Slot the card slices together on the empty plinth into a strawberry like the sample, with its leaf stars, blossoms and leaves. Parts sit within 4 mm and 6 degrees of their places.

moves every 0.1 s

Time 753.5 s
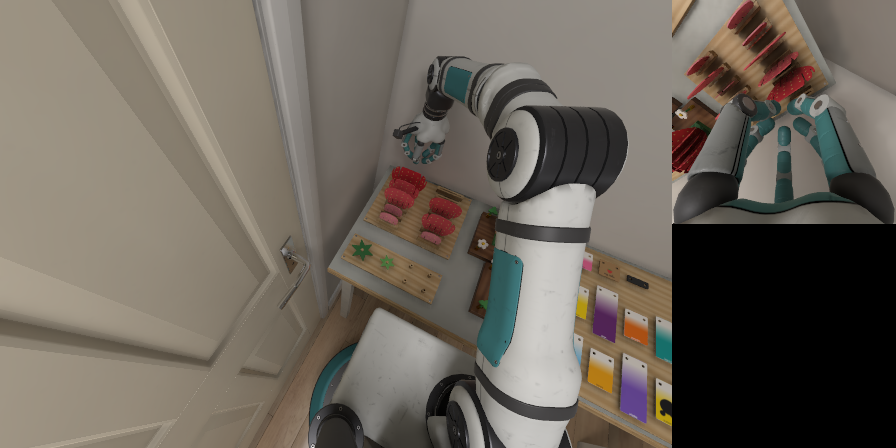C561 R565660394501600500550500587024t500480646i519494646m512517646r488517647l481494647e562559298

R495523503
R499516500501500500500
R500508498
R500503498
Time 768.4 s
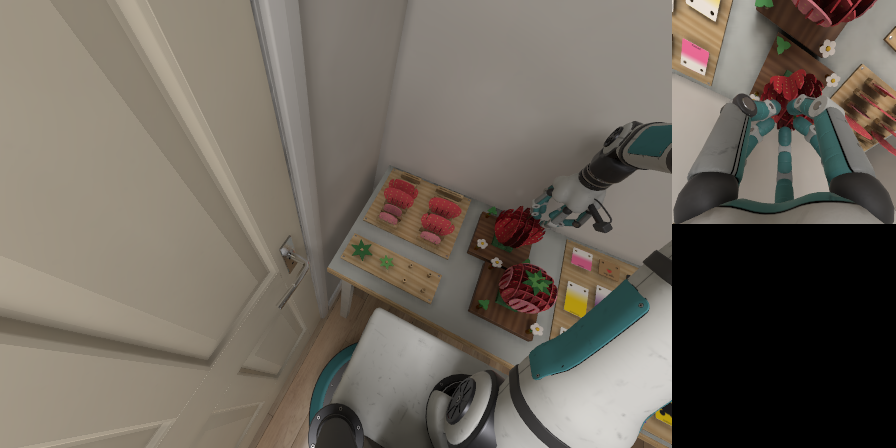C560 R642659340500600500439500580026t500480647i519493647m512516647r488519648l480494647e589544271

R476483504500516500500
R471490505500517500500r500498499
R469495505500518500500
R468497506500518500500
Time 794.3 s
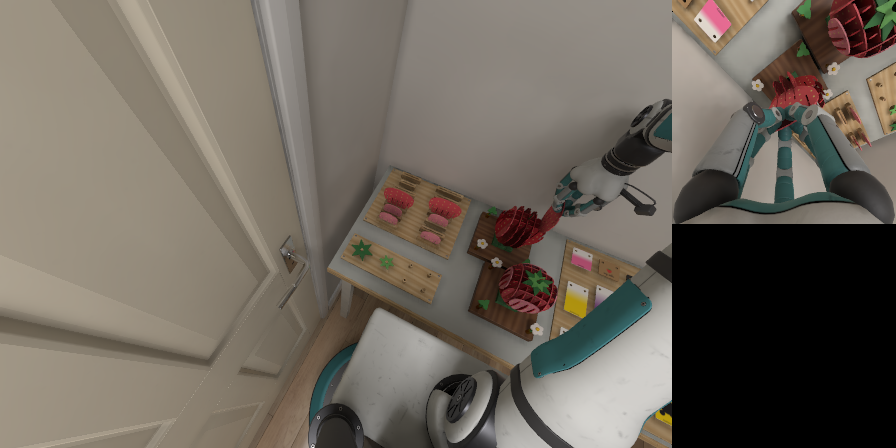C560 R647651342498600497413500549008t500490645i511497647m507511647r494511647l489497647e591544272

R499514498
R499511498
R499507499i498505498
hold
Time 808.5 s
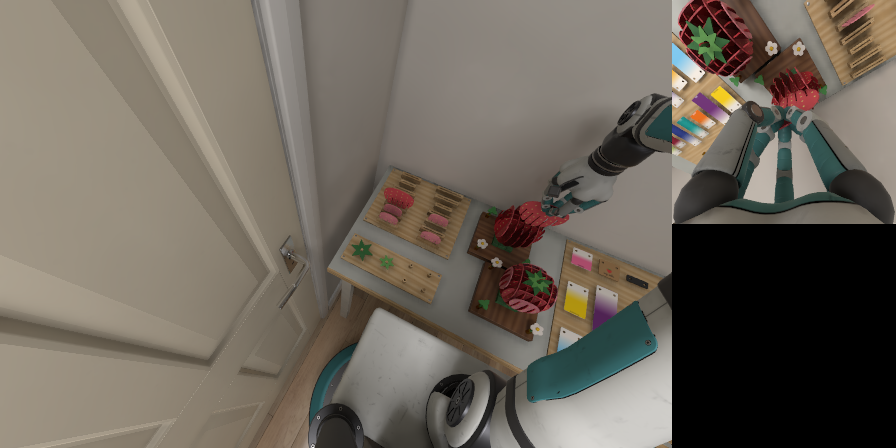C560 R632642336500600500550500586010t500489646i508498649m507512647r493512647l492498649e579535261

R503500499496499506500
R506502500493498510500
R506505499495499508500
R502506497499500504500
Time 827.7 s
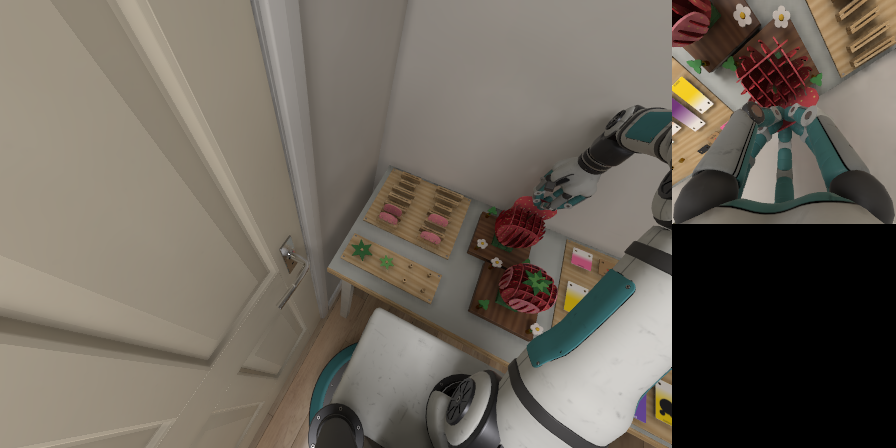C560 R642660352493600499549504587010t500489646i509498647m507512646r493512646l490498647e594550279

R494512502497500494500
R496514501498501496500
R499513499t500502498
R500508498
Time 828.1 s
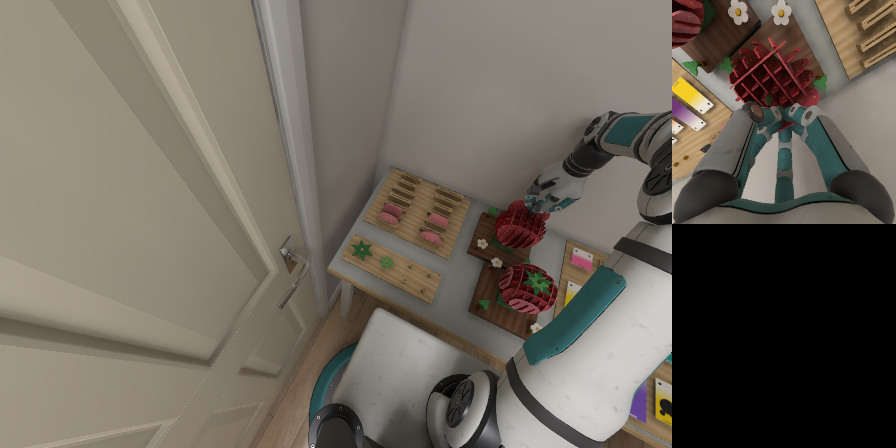C561 R641665352498600496550504587010t500489645i509498647m507512646r493512646l491498647e593552281

hold
hold
Rt500502499
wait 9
Rt500501499
Rt500497500i503502499m500498499r500498499l497502499
Rt500491501i510500500m503502500r497502500l490500501
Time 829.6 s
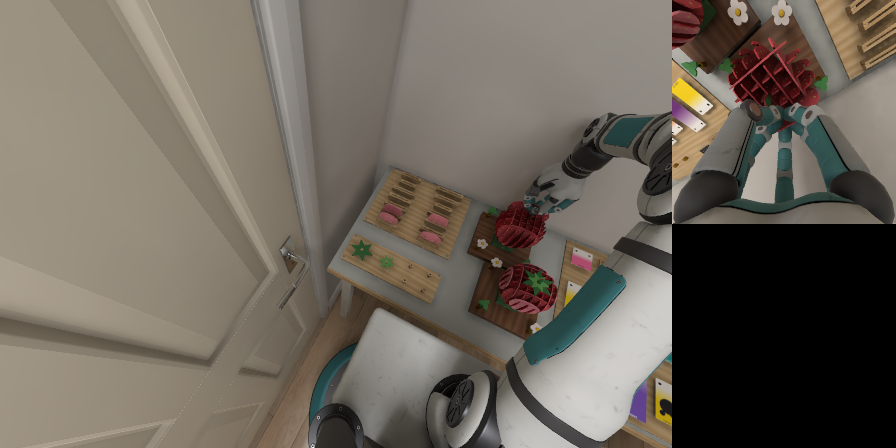C561 R641666352498600496550504587011t500488645i510498646m508513646r493512646l490498646e593552281

R500499498t500489501i513499501m504503500r496503500l487499501
Ri512498501m504503500r496503500l488498501
Ri508498500l492498500
R500497499t500495503i504498500l496498500
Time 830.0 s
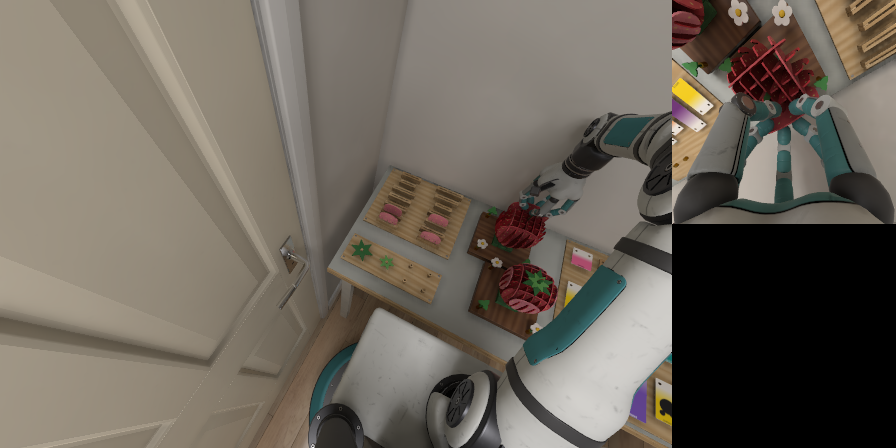C561 R641665352498600496550504587021t500482644i521495647m511515646r489515646l479495647e593552281

R500489498i501498500l499498500
R500483497501498500500i499499500l501499500
R500486496501492499500t500500501i498500500l503500500
R500492496501487499500t500502499i497501500l503501500
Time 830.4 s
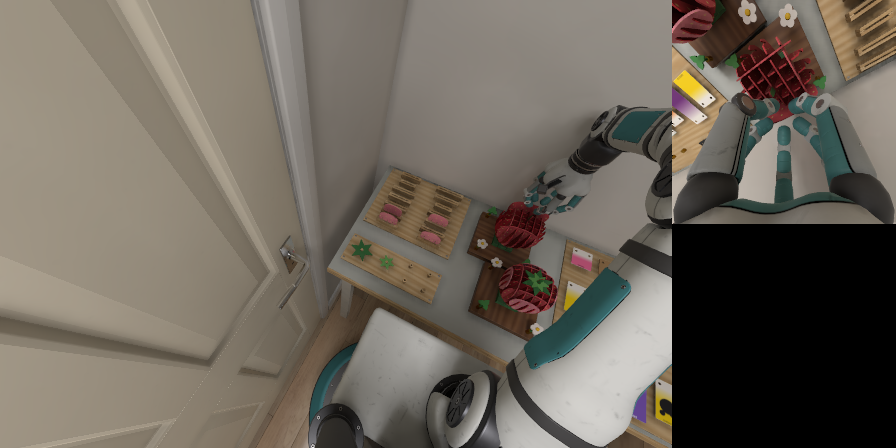C560 R641660351499600497542503591025t500478647i521493647m512516646r489516646l479493647e591549279

R500497496502486500500
R501499495502486499500t500502499
R500500494502485499500i498500500l501500500
R500503495501487499500i499500500
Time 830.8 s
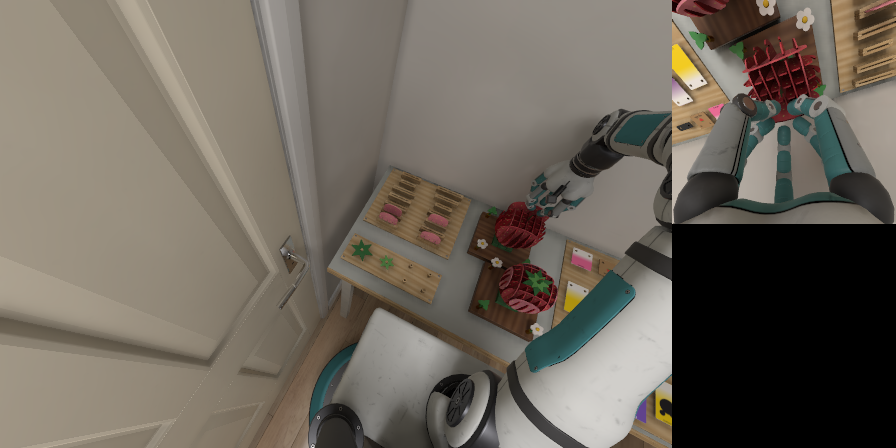C560 R641660349500600500521500598023t500480646i519494647m512516646r489516646l481494647e590547277

R500508497500493500500
R499513498
R500515498
R499514497500500500500m501500501
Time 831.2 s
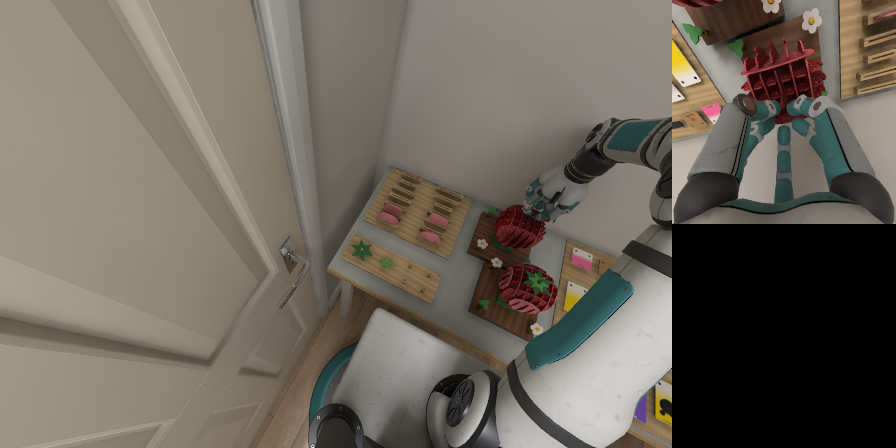C561 R641666349500600500517500598023t500480646i519494647m511516646r489516646l481494647e591549278

R499510497
R500506498
Rm501501501
Rm501501501
hold
Rt500500501
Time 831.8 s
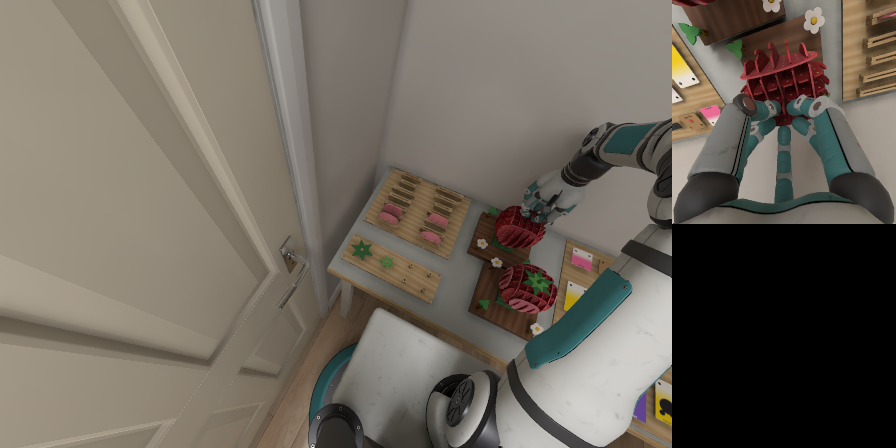C560 R641667349500600500517500598023t500481646i519494647m512515647r489516646l482494646e592549279

R499503499
R499504499
R500505498m500501500
hold
Rm499500500l500498501
Rt500498501
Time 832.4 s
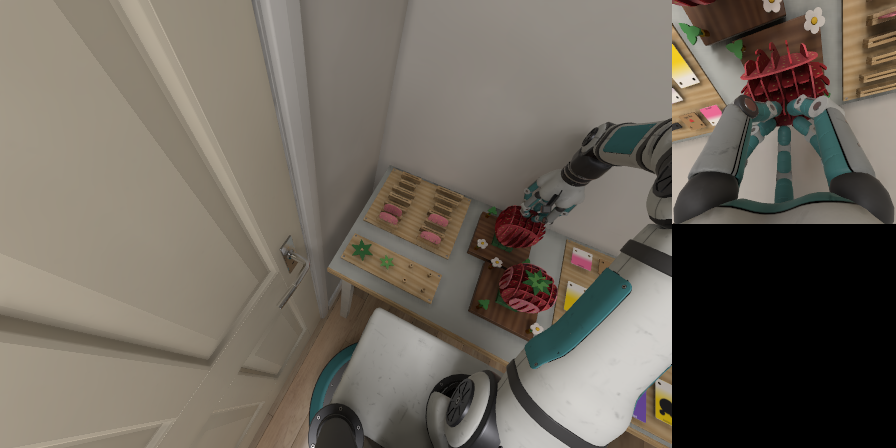C560 R641667349500600499517501599023t500482646i519494647m512516647r489516647l482495646e592550279

Rr500498501
R499504499t500497501i501500500m500501500r499499501l499497501
R499500498t500497501r499499500l498497501
R499494498t500497501
R500483498r499501500
R494474498501501500500t500500499r500501500l499500500
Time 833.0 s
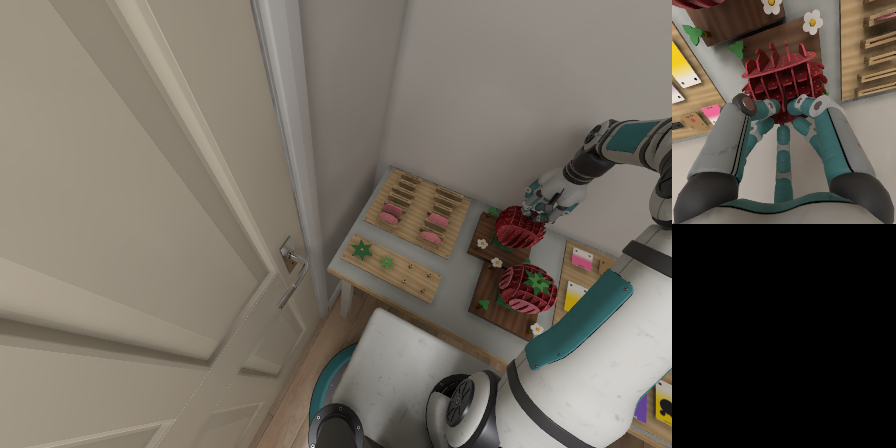C561 R641665349500600499517501598024t500479647i519494647m512516647r488515647l480492647e591548277

R479473497501504500500l500501500
R464481497500506500500
R455493496500507500500t500501500l501501499
R450503496500508500500
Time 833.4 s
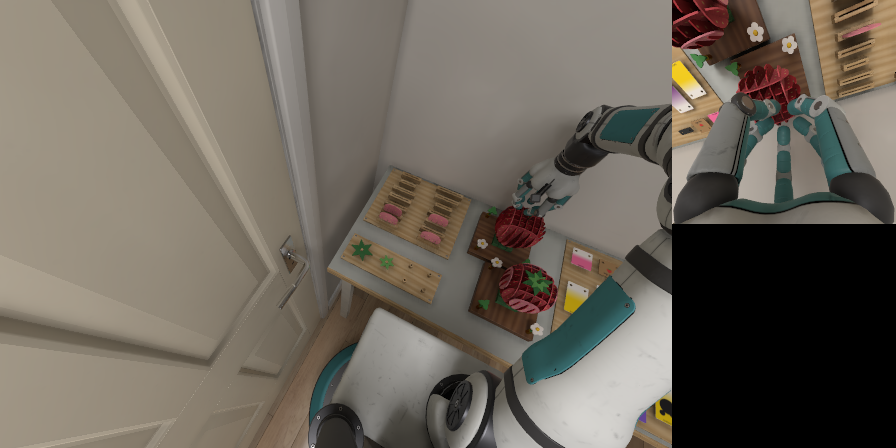C560 R630656348501600500524500597025t500479646i520494647m512516647r488516647l480493647e582542272

R449509496500508500500
R450512495500507501500
R451514495500507501500
R452515495500507500500
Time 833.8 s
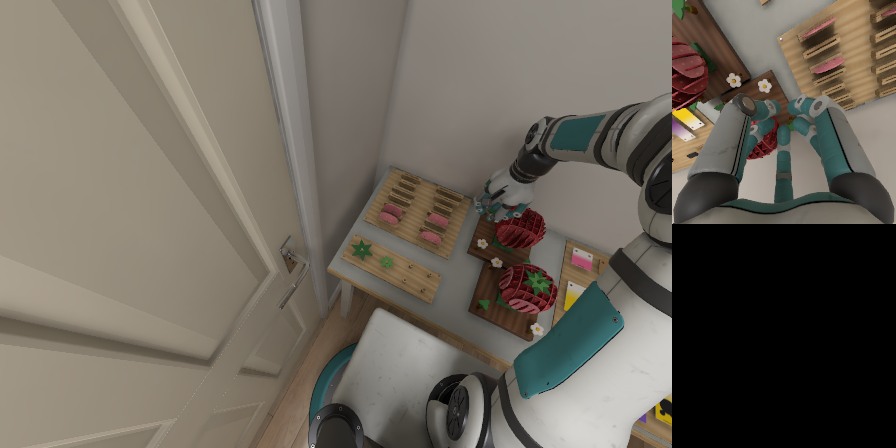C560 R604662347501600500536500593024t500480646i520494647m512516647r488516647l481493646e574538270

R453518495500507501500
R455521496500507501500
R459523496500507500500
R465524496500506500500
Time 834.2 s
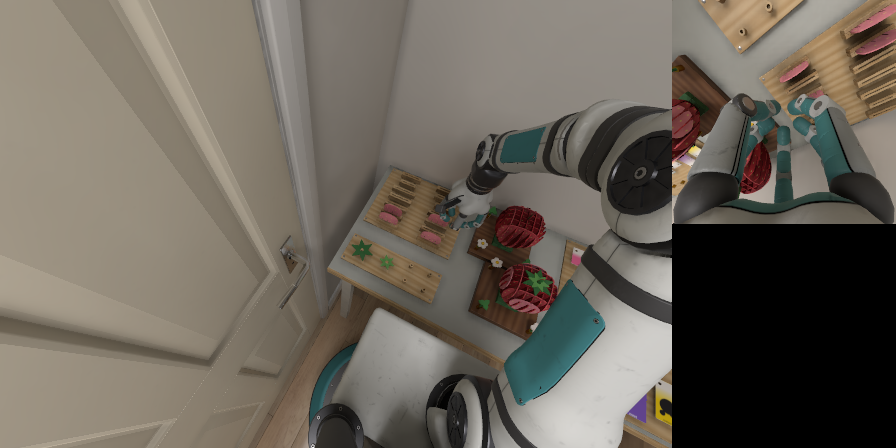C560 R587670345501600499545500589024t500480646i520494647m512516647r488516647l481493646e568539273

R477525496
R488522498501501501500
R496516498
R499509498
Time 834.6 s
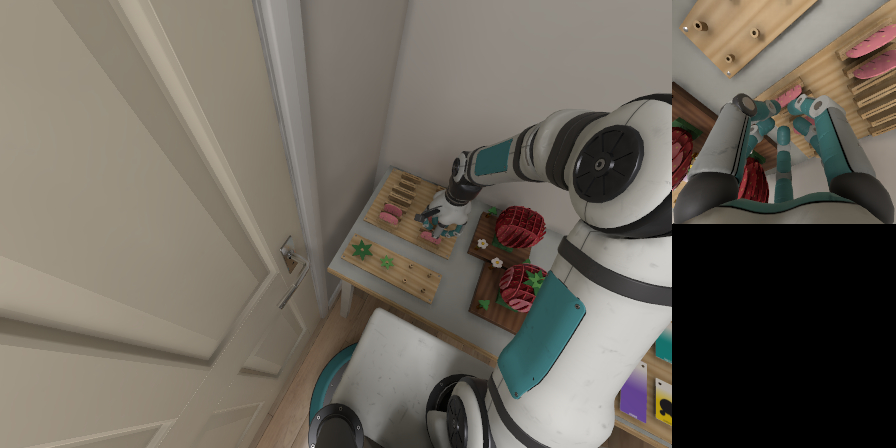C561 R577681345501600500549500587024t500480646i520494647m512516647r488516647l481493646e566542278

hold
hold
hold
hold
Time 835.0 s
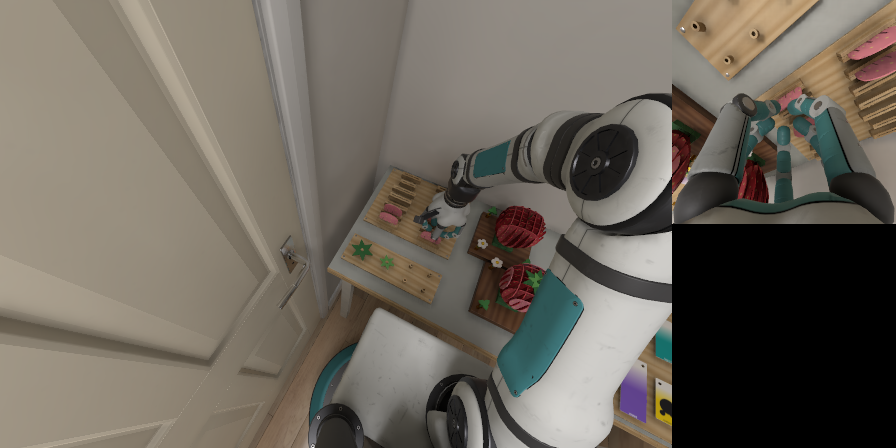C560 R577682344500600500549500587024t500480646i520494647m512516647r488516647l481493646e566542279

R501508500
R501516500
R500519500
R500517499
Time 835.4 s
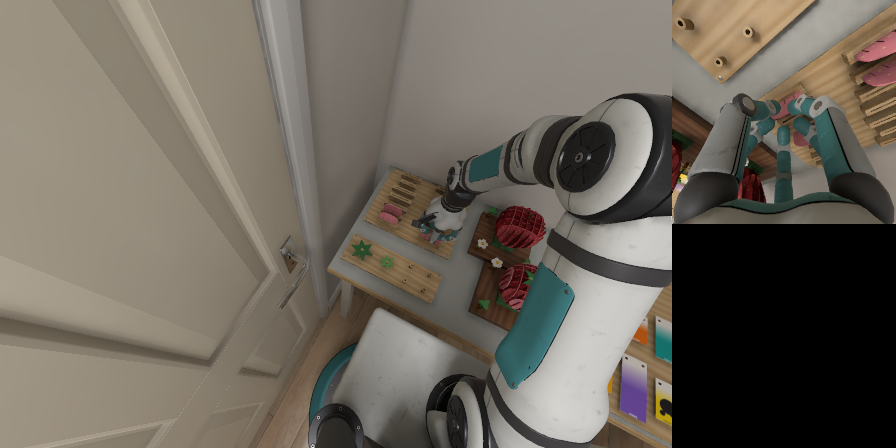C561 R577689345500600500549500587024t500480646i520494647m512516647r488516647l481493646e567545283

R500513499
R500508499
R500504499
hold
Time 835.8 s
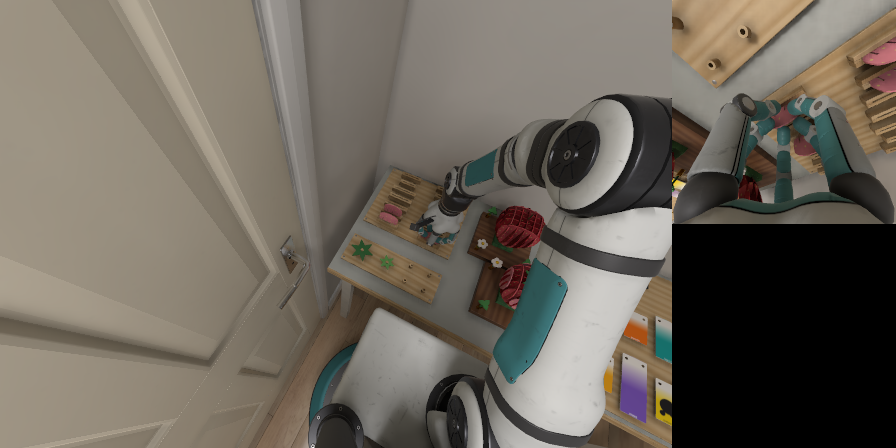C561 R577692345500600500549500587024t500480646i520494647m512516647r488516647l481493646e567547286

R501499498
R501499498500500501500
hold
hold
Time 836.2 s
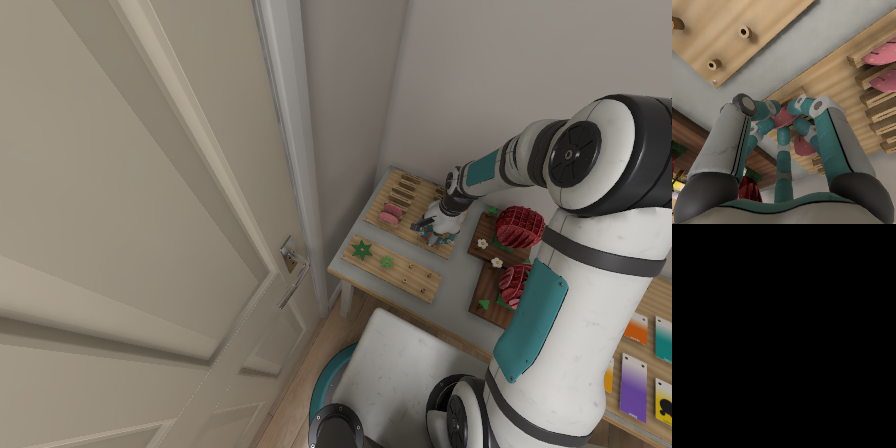C561 R577692345500600500549500587024t500480646i520494647m512516647r488516647l481493646e568547286

Rt500501500i498500500m499498500r502498500l501501500
Rt500505500i495501500m497495500r504496500l504502500
hold
Rt500505500i494502499m496495499r504495499l504502500
Rt500505500i494502499m496495499r503495499l505501500
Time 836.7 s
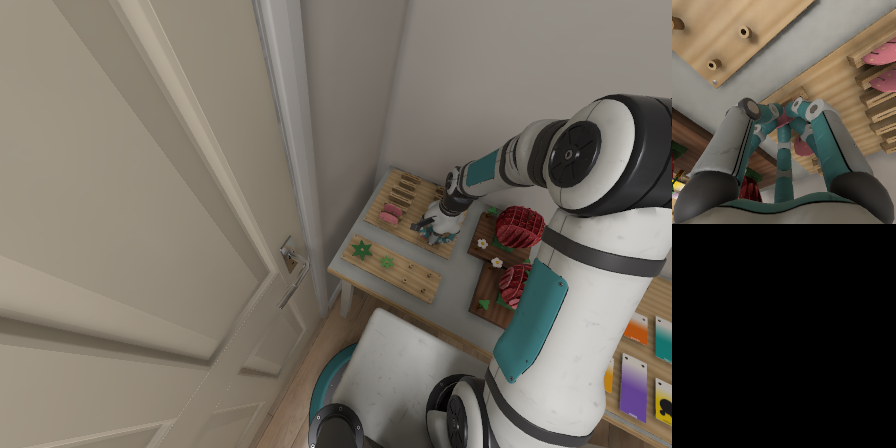C561 R577692345500600500549500587013t500485647i514495647m509512647r492512647l485495647e568547286

Rt500505500i495502500m496495500r503495500l505501500
Rt500505500i495502500m500499500r500499500l505502500
Rt500505500i494503500l505503500
Rt500506500i493503499m501501499l506503499
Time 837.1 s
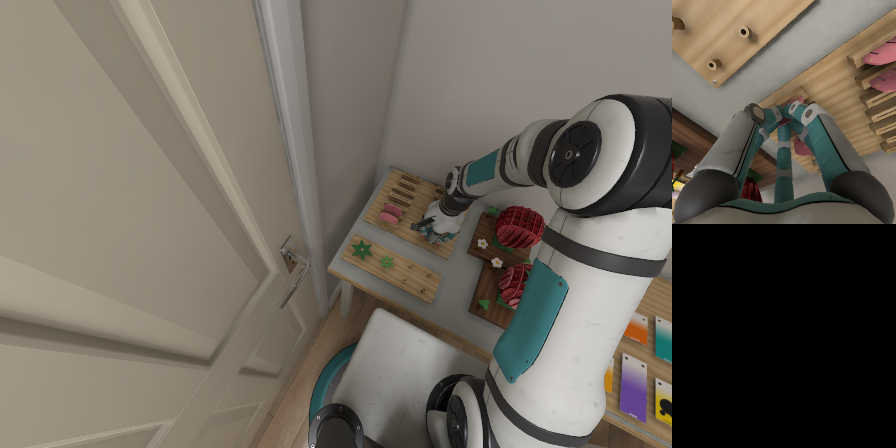C561 R577692345500600500549500587010t500489648i511496648m508512648r492512648l488496648e568547286

Rt500506499i491503501r500500499l508503500
R500497499t500506499m500499499l509503501
R500487499t500505497i491502494m496493497r503494497l508502496
R501476499500502500500t500506496i491502492r504493497l507502494
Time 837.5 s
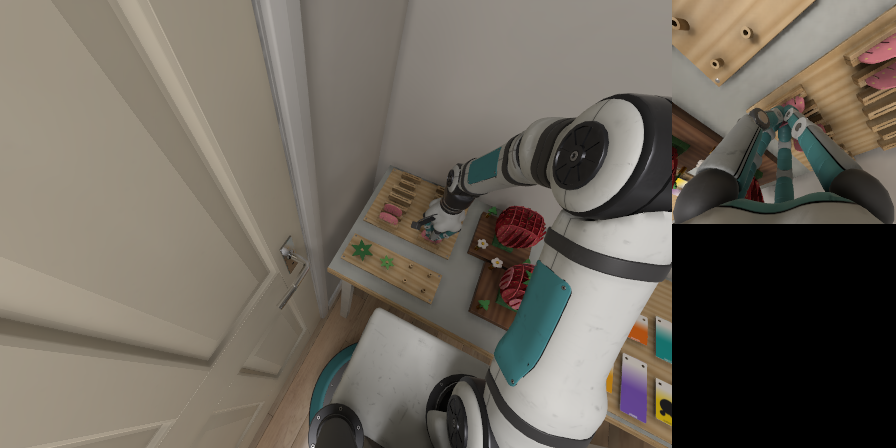C561 R577690345500600500549501587010t500491649i509498652m508513647r492513647l490497651e567546284

R504473499500508500500l507501493
R507476500500514500500m497494497r503494497
R510480501500517500500t500504497i493502495l506502495
R513482501500518500500
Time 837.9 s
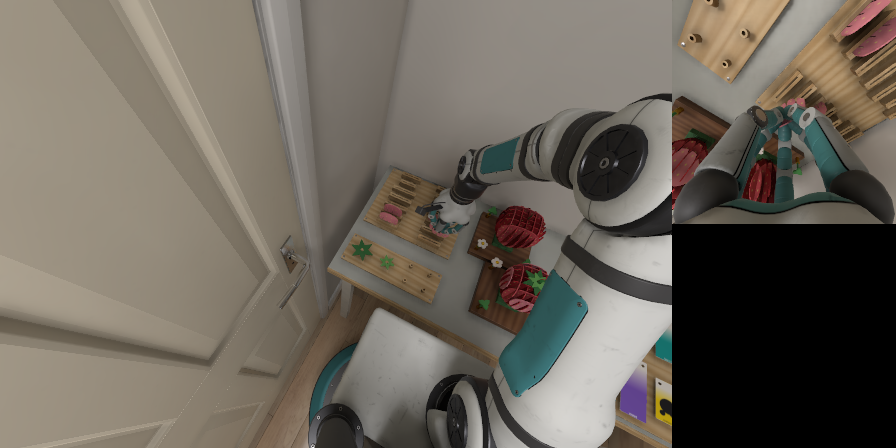C560 R580680345500600500564501577007t500491647i510497649m507511647r493511647l490497648e568542278

R516482501500519500500i493503495
R516483501500519500500
R517483502500518500500l506503497
R517484502500517499500i494503496
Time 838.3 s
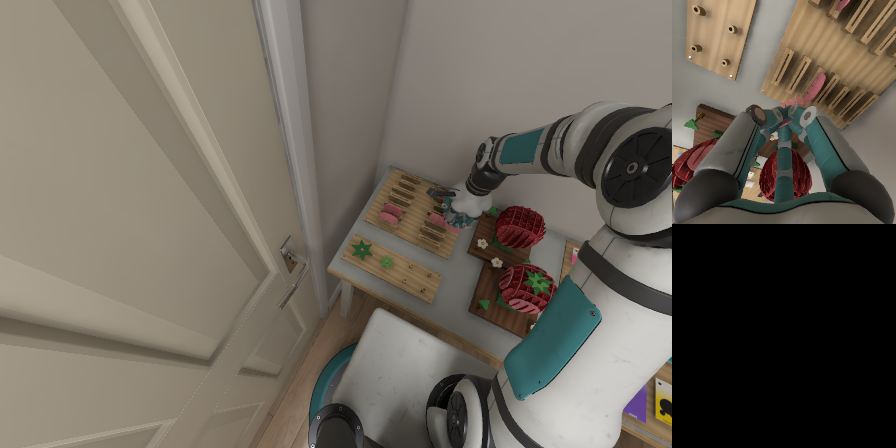C560 R588672347499600500585501552007t500491647i510497648m507511647r493511647l490497648e569540275

R518485501500518499500t500504498l505503497
R518486501500518500500
R519486502500518500500
R519486502501518500500i494504496
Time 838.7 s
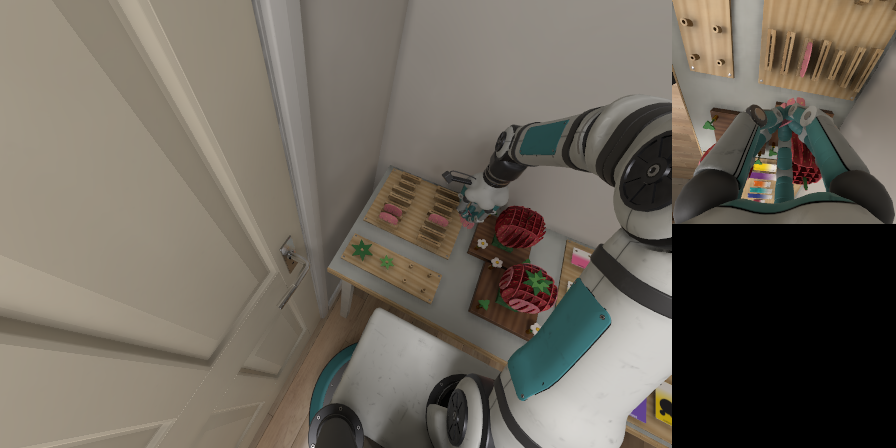C561 R596666348500600500596500527007t500491647i510497648m507511647r493511647l490497648e571539273

R519486501500518500500t500503497
R519487502500518500500
R519488502500518500500i495504496l504503497
R519488502500518500500
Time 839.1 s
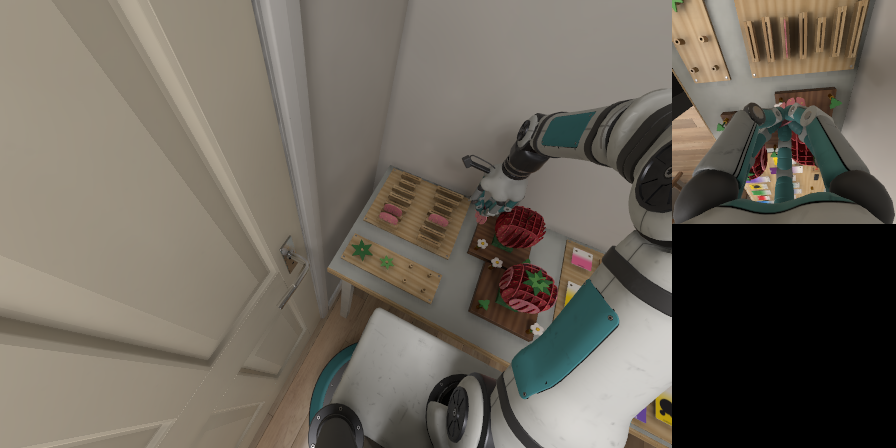C561 R604660349499600500600501499008t500490646i510497648m507511647r493511647l490497647e574539271

R520488502500518499500
R520488502500518499500i495504497l504504497
R520488502500518500500
R520489502500518500500
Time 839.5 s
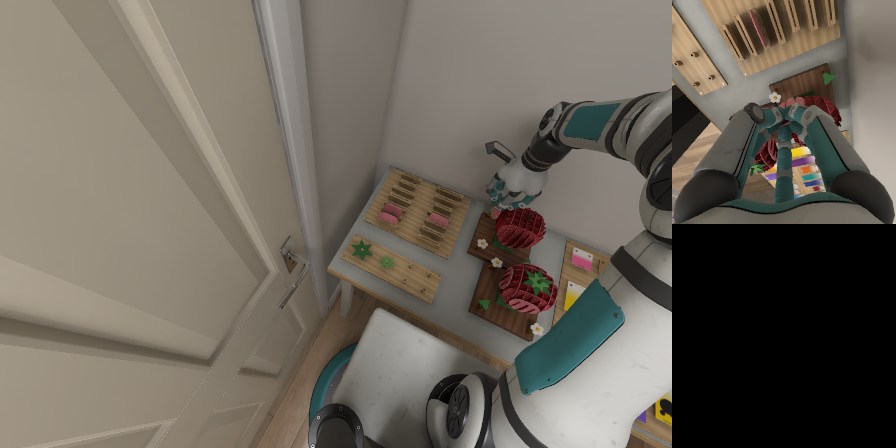C560 R612656350500600500597500474007t500491646i510497648m507511647r493511647l489497647e577539271

R520490502500518500500
R521491501500517500500
R522495502501512500500t500503498
R521499502501507500500i496504497
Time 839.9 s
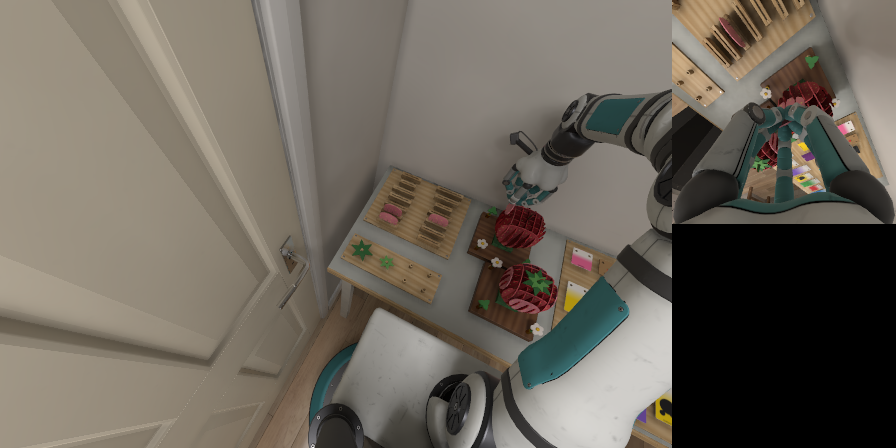C560 R621653352500600500588500452008t500491646i510497648m507511647r493511647l489497647e580541272

R513504501l503504497
R505508499i496505497
R500505499500500499500
hold
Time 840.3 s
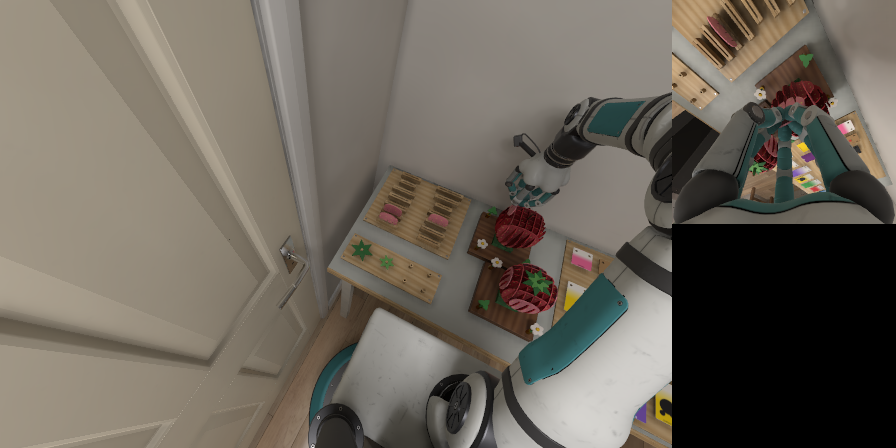C561 R624655352500600500586500450008t500491645i510497648m507511647r493511647l489497647e582542274

hold
hold
hold
Rt500502499
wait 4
Ri497505497
R501500498t500502498
R499504494504499498500
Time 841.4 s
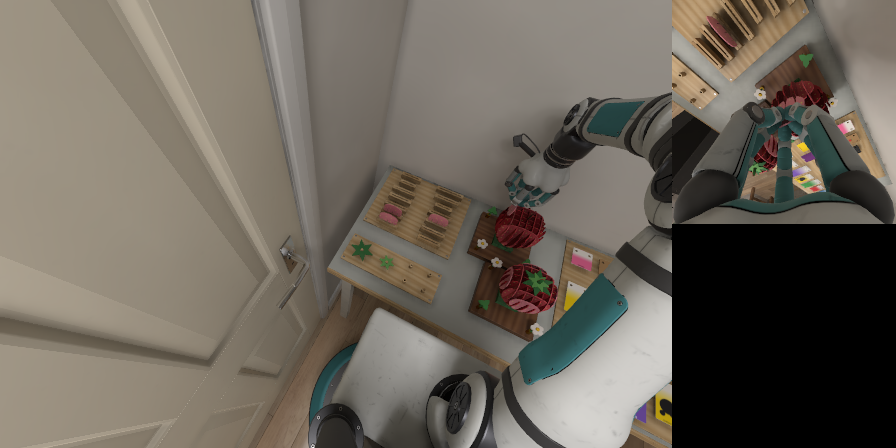C561 R625655352500600500586500450008t500490645i510497647m507511647r493511647l489497647e582542274

R496508491509498497500
R497508493508498497500
R499508497
R498509501499499499500
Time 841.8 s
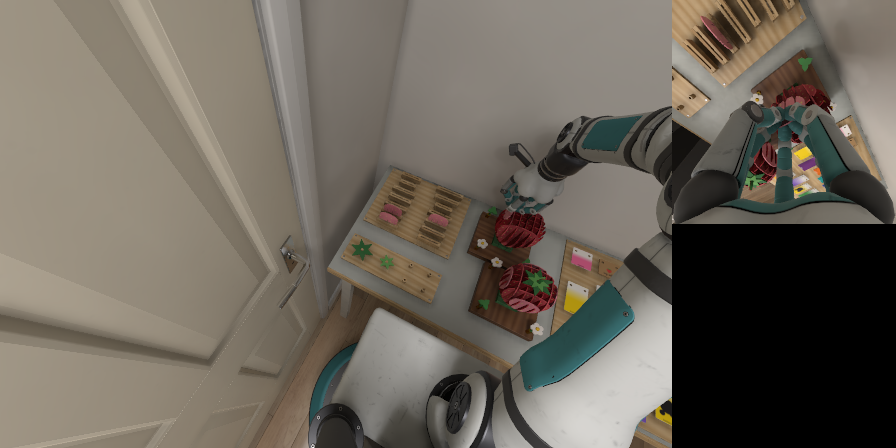C560 R623660351504599509588501452008t500490645i510497647m507511647r493511647l489497647e580540271

R496508502498499497500
R495506503498500496500l503505498
R494506502498500496500
R495508502498500496500
